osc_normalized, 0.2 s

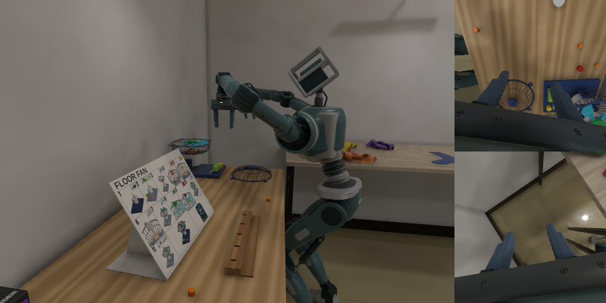R 626 -370 294, 3 -43 -90, -100 -7 0, 52. L 369 300 331, 1 -1 -100, 99 16 1, 68. Base. Camera -382 1325 507, 57 -79 -23, -81 -58 0

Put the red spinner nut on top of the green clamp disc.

[0.000, 0.000, 0.000, 0.000, 0.000, 0.000, 0.06, 0.000, 0.000, 0.000, 0.000, 0.000, 0.000, -0.24, 0.000, -0.001, 0.002]
